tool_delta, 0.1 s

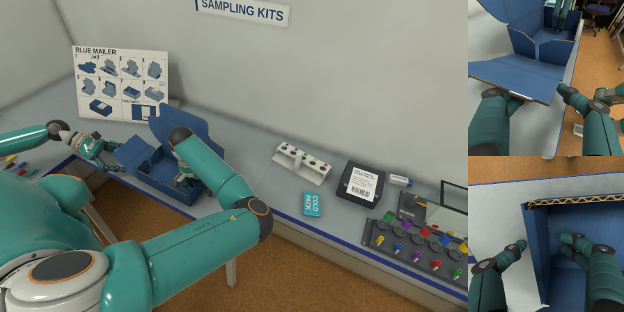R -125 702 519, 10 99 4, -86 7 50, 51, tips 0 -40 145, 12 27 144, -12 29 145. L -402 684 621, 83 54 -15, -19 1 -98, 34, tips 0 26 146, 12 -26 147, -12 -24 147. Base. Camera 724, -1 72 69, 100 1 0

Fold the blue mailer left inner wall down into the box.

R502502508500501500518t500501500i500522502m500516501 L523505495504497499499t500500500i500501500m500500500 B500500500
